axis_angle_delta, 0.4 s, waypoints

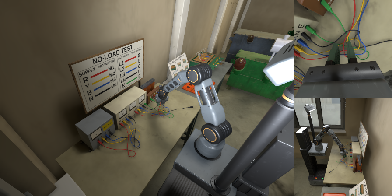R 526 -182 105, 31 -21 -93, -58 -81 -1, 22. Base. Camera 67 616 872, 47 -63 -62, -79 -61 2

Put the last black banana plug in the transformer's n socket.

position: -5.6 -6.4 -0.3; rotation: 0.01 0.02 -1.00 29.4
base: 0.0 0.0 0.0
